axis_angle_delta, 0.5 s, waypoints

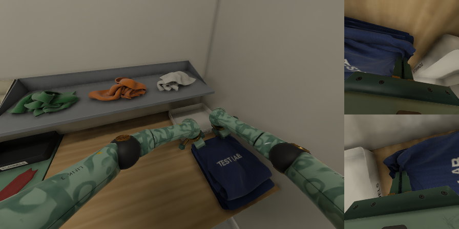R 593 -309 75, 14 -38 -91, -94 -35 0, 4. L 533 -161 76, 22 -39 -90, 93 37 7, 3. Base. Head 0 40. Camera 133 0 641, 76 0 -64, 0 -100 0

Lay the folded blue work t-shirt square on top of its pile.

right position: 0.0 0.0 -0.4; rotation: -0.42 -0.91 0.02 0.3; gripper: 0.5
left position: 0.0 0.0 -0.3; rotation: -0.55 -0.63 -0.55 0.2; gripper: 0.3
base: 0.0 0.0 0.0
